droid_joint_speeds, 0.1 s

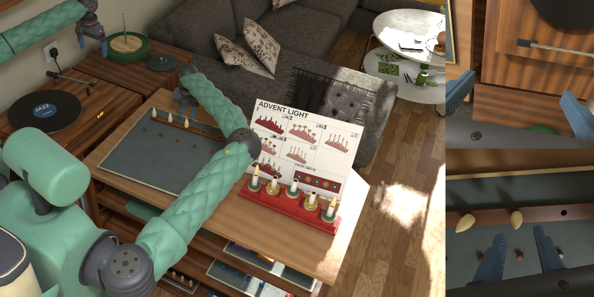R joints 98 9 -100 68 -80 85 41, 914 111 93, -1 0 -100, 28 -96 0, 36. L joints 111 57 -97 77 98 -102 20, 860 546 289, 0 0 -100, 0 100 0, 110. Torso joints 495. Camera -398 -708 1361, 66 32 -69, 49 -87 6

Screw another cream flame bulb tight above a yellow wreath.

[-0.01, -0.01, 0.00, -0.01, 0.00, -0.01, 0.00, 0.68, 0.00, 0.00, 0.00, 0.00, 0.00, 0.00, 0.00, 0.00, 0.000]
